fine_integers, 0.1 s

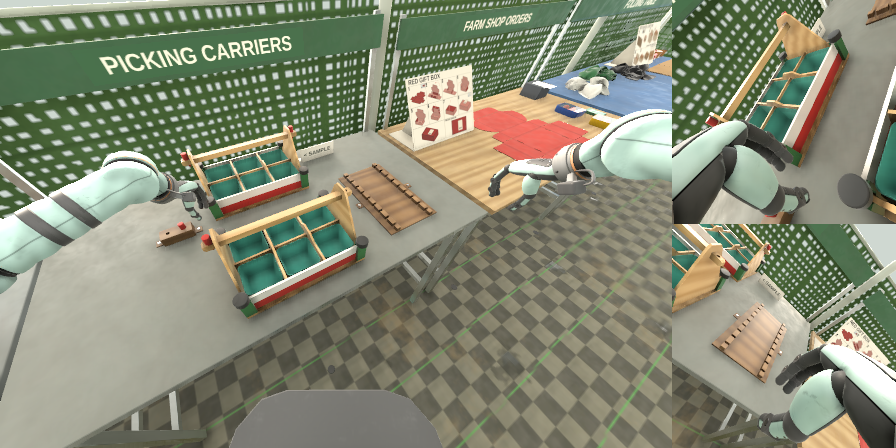R 500 -358 243, 0 0 -100, 94 34 0, 35, tips 13 16 104, 18 63 105, 4 63 106. L 564 354 145, -2 -2 -100, -100 -7 2, 30, tips 13 -18 105, 17 -60 105, 3 -61 106. Base. Head 0 42. Camera 135 0 578, 66 0 -75, 0 -100 0
49972,-35756,24343,18015,25704,16,3456,1260,1591,10407,1784,6305,10506,353,6309,10571,56371,35351,14457,22784,-21185,7,3020,1265,-1797,10451,1742,-6043,10501,329,-6111,10556,0,0,0,-15,7336

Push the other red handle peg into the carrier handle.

49969,-35766,24339,18020,25709,17,3489,1244,1590,10402,1781,6311,10503,356,6315,10568,57798,39952,12197,22541,-21519,88,3008,1313,-1830,10434,1738,-6051,10498,332,-6117,10553,-5,-1,-4,-13,7336
